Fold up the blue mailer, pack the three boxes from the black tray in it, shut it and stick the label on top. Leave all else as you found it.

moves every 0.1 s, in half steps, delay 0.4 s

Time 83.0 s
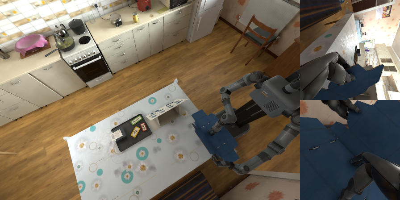C564 R644843326507600504424507436096t517487622i529606623m506607624r482607621e683814425 L623814267449469580581453534000t516459624i524445624m506443625r487443621e747804279

L534488522466508514500
Rm500501501 L534490522467506512500
L534492522467504512500
R501512503503500493500 L535494525467504512500
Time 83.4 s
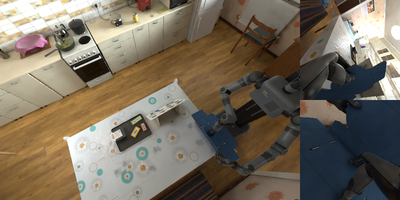C564 R644843326506600504424507436096t517487622i529606623m506607625r482607621e683814425 L631810271457484589588471537000t516459624i524445624m506443625r487443621e753806278

L535496525467502512500
L535500525466502514500t503485494i499508497m500508496
L537502526466502514500
L535504525469500513500
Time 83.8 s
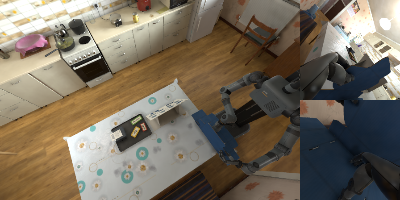C564 R644843326506600504424507436096t517487622i529606623m506607625r482607621e683814425 L639808275461503592592491539000t516459624i524445624m506443625r487443621e762807278

L532504522471498512500
Rm500501500 L524504516479500509500
L513504512487500506500t504483495i499507498
hold
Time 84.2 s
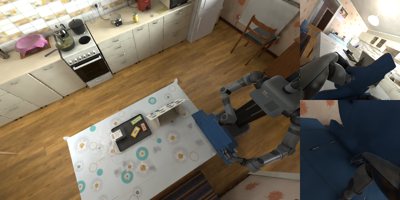C564 R644843326507600503424508436096t517487622i529606623m506607625r482607621e683814425 L647808280461521589592511538000t516459624i524446624m506444625r487443621e771809279

R502512501 L499502502
hold
hold
R502506501 L499502502500500500500
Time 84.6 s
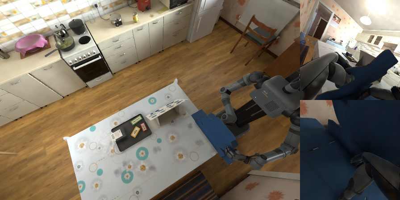C564 R644843326507600503424508436096t517487622i529606623m506606625r482607621e683814425 L653808283458532585590524536000t516460624i524446624m506445625r487445621e778810281

R503500503502496496500m500502500 L501504503
R513492512498492499500 L504504506497500501500
R524486521494490504500 L506504507497500503500
R540488534487486512500m500499500 L508504507496500505500
R555498546481480516500 L508504507496500505500
